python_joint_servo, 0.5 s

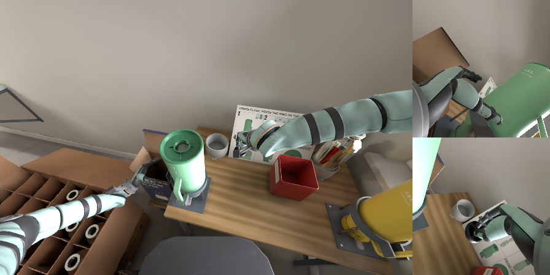R joints 94 59 -103 125 60 -71 118, 446 -128 279, 1 1 -100, 99 14 1, 1, tips 13 36 104, 17 49 105, 3 50 105. L joints 27 50 -72 68 14 80 92, 413 207 183, -4 -95 31, -100 3 -5, 81, tips 13 11 103, 17 -85 105, 3 -90 105. Torso joints 309. Base. Head 0 45. Camera 107 1 735, 66 0 -75, 0 -100 0
right.servo_j([1.635, 1.031, -1.806, 2.190, 1.048, -1.233, 2.060])
right.gripper.move(0.001)
right.move_thumb(0.013, 0.036, 0.104)
right.move_index(0.017, 0.049, 0.105)
right.move_middle(0.003, 0.050, 0.105)
left.servo_j([0.468, 0.870, -1.253, 1.183, 0.248, 1.396, 1.613])
left.gripper.move(0.081)
left.move_thumb(0.013, 0.011, 0.103)
left.move_index(0.017, -0.085, 0.105)
left.move_middle(0.003, -0.090, 0.105)
torso.move(0.309)
base.move(0.000, 0.000, 0.000)
head.move(0.001, 0.786)

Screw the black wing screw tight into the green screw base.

right.servo_j([1.905, 1.126, -1.707, 2.222, 1.446, -0.971, 1.397])
right.gripper.move(0.000)
right.move_thumb(0.014, 0.047, 0.099)
right.move_index(0.017, 0.042, 0.102)
right.move_middle(0.003, 0.046, 0.103)
left.servo_j([0.468, 0.873, -1.251, 1.187, 0.249, 1.392, 1.615])
left.move_thumb(0.013, 0.010, 0.103)
left.move_index(0.018, -0.089, 0.104)
left.move_middle(0.003, -0.091, 0.105)
torso.move(0.308)
